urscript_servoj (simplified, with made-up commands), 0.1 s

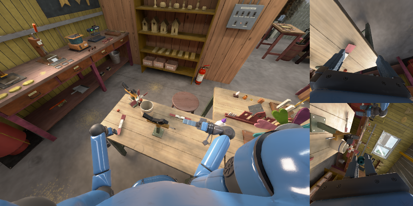R joints 48 -7 119 87 -106 -12, 405 -257 307, 55 82 -16, -38 41 83, 22. L joints 9 0 109 0 -92 3, 491 278 110, 29 4 -96, -20 98 -2, 94. Torso joints 833. Base. Camera 107 -12 877, 64 -11 -76, -17 -99 0
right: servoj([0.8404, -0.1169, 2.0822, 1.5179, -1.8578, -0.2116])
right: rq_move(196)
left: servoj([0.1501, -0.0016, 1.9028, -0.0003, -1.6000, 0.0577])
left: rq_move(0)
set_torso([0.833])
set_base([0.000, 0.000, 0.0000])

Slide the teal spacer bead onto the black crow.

right: servoj([0.8435, -0.1259, 2.0120, 1.5215, -1.8600, -0.2102])
right: rq_move(218)
left: servoj([0.1491, -0.0021, 1.9040, -0.0008, -1.6006, 0.0586])
set_base([0.000, 0.000, -0.0001])
